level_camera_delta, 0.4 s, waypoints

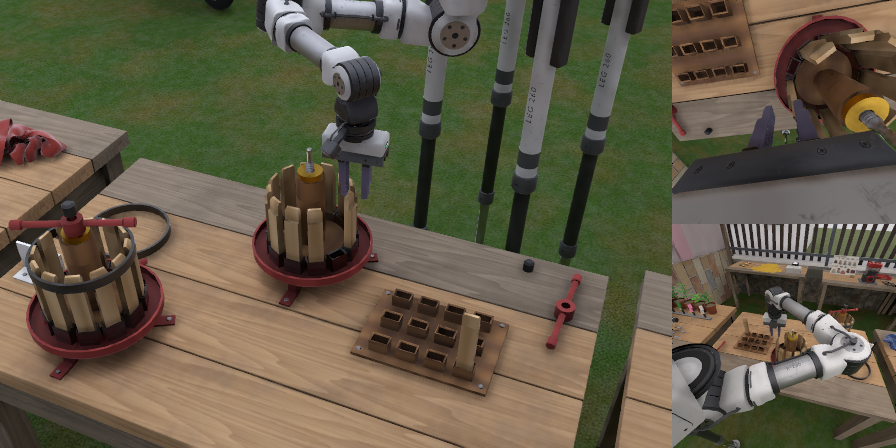R 30 794 1108, 0 100 -1, -95 0 31, 28. Base. Camera 1016, 0 62 78, 100 1 0

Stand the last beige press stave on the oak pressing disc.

R566504407500439500500 B500500500
